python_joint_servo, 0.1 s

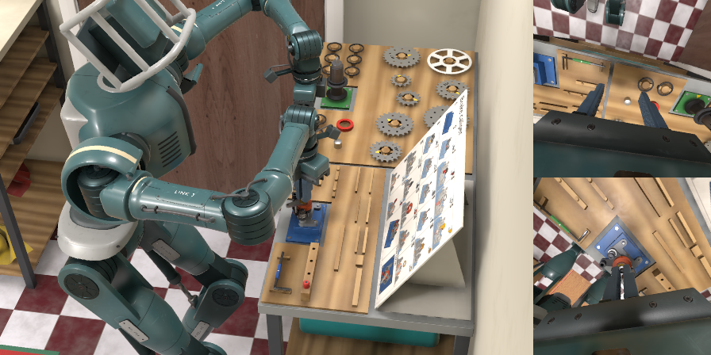R joints 97 18 -93 102 -84 87 -156, 401 -6 91, 0 1 -100, 86 -51 0, 7. L joints 99 60 -91 122 -83 93 -119, 376 232 112, 0 -1 -100, 1 100 -1, 61. Torso joints 362. Base. Camera 630 -1411 1428, -16 73 -67, 98 17 -5
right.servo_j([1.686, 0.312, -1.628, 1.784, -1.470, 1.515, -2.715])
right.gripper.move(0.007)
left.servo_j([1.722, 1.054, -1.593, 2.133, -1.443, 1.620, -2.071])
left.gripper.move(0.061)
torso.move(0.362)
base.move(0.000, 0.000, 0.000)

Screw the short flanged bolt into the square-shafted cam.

right.servo_j([1.684, 0.312, -1.629, 1.785, -1.473, 1.512, -2.715])
right.gripper.move(0.000)
